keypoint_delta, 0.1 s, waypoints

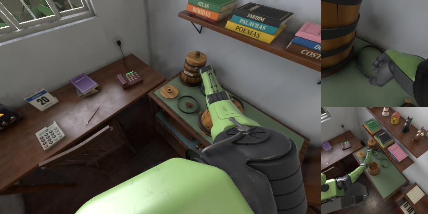R 350 662 599, -11 99 -6, 90 12 42, 24, tips 15 28 124, 24 66 125, 6 66 125, -10 40 67. Base. Camera 1512, 0 84 54, 100 0 0

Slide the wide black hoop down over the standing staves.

R496513498505500502497499498t500500500i500499500m500500500r500500500 B500500500
